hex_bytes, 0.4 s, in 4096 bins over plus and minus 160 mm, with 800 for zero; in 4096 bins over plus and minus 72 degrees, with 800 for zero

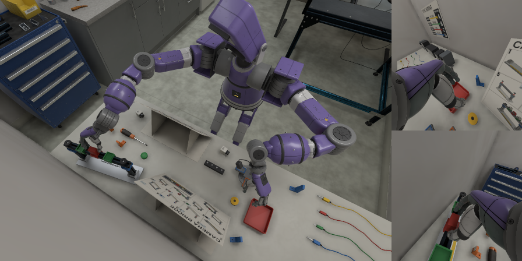R -480 826 404, -12 93 -34, -95 -1 31, 53, tips 15 12 124, 24 81 125, 6 81 125, -10 40 66. L 236 840 186, -25 95 -17, -59 0 81, 46, tips 15 -17 124, 24 -78 125, 6 -79 125, -10 -40 65. Base. Camera 1063, 1 85 52, 100 -1 0

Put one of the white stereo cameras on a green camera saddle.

69B64460F71984D8C46F580080080080080080080080080080080080080686D80476476FA7575B80382180180080080080080080080D800808800800800
